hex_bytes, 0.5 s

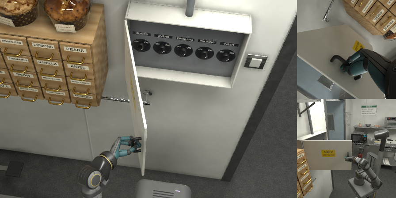R 9 1228 667, 96 19 21, -21 -1 98, 0, tips 13 40 102, 18 38 104, 4 37 101. Camera 2549, 3 82 58, 100 -4 0

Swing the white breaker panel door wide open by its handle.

8E29F52566BC5EA7E1FE18027F780C800800800800800800
